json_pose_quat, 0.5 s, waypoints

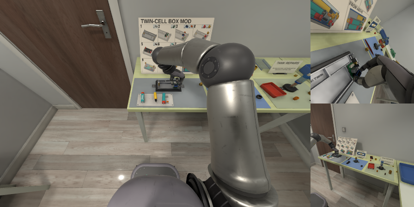R 550 -113 37, -13 -3 -99, 18 -98 0, 7, tips 14 25 104, 13 51 105, 6 37 53, -8 36 47. Base. Camera 124 0 456, 58 1 -82, 1 -100 0
{"arm": {"position": [0.550, -0.113, 0.037], "rotation": [0.007, 0.994, 0.091, -0.067], "gripper": 0.007, "thumb": [0.014, 0.025, 0.104], "index": [0.013, 0.051, 0.105], "middle": [0.006, 0.037, 0.053], "ring": [-0.008, 0.036, 0.047]}, "base": [0.000, 0.000, 0.000]}

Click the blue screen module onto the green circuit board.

{"arm": {"position": [0.551, -0.113, 0.038], "rotation": [0.038, 0.998, 0.025, -0.051], "gripper": 0.000, "thumb": [0.014, 0.037, 0.101], "index": [0.014, 0.040, 0.102]}}
